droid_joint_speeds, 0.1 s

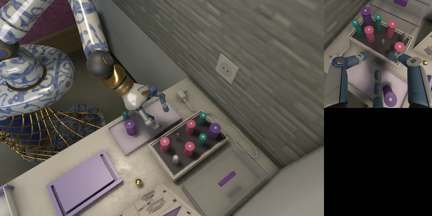R joints -24 55 -75 113 107 45 44, 571 -290 127, 58 -33 -74, -75 -56 -34, 56, tips 0 -36 147, 31 18 147, -31 17 147. Torso joints 448. Base. Camera 543 -632 749, 6 52 -85, 99 -13 0

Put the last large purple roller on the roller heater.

[-0.41, -0.20, -0.30, 0.77, 0.22, -0.04, -0.41, 0.61, 0.000, 0.000, 0.000, 0.000, 0.000, 0.000, 0.000, 0.000, 0.000, 0.009, 0.000, 0.000, 0.00]
